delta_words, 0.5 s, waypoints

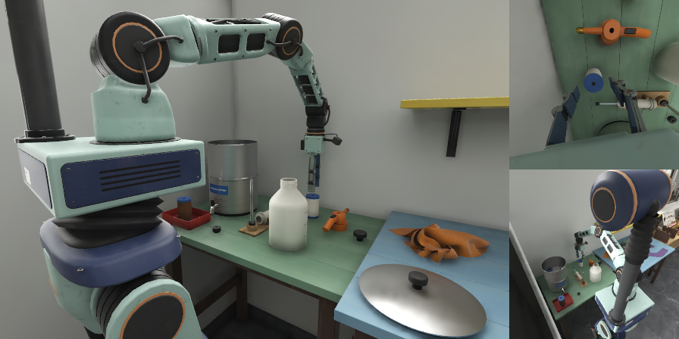R 220 258 979, 0 100 0, -40 0 -92, 70. Base. Camera 388, 0 20 98, 100 1 0

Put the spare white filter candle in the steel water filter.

R left 1 down 24 away 2 B500500500
